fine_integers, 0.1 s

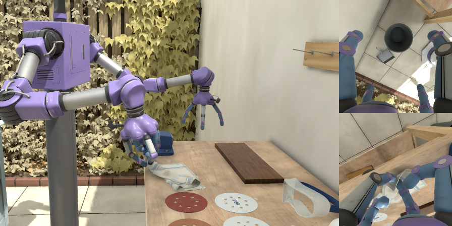R 539 -497 925, 20 13 -97, 83 51 24, 0, tips 0 -9 178, 34 0 133, 0 10 178, -34 0 132. L 736 258 892, 0 0 -100, 0 -100 0, 195, tips 0 110 179, 110 0 179, 0 -110 179, -110 0 179. Camera 717 -1598 1354, -9 97 -22, 99 10 3
53873,-49703,92454,14693,26267,3255,0,0,-926,17812,3410,-22,13278,-31,999,17788,-3446,-24,13227,73637,25829,89240,-31394,7,-15,19540,0,10978,17881,10987,0,17877,0,-10987,17877,-10986,1,17877

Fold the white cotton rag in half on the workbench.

55224,-48390,94427,13932,27365,2139,0,0,-719,17706,3413,-24,13310,-23,295,17368,-3465,-27,13202,73656,25843,89224,-31404,6,-17,19540,0,10978,17881,10987,0,17877,0,-10987,17877,-10987,1,17877
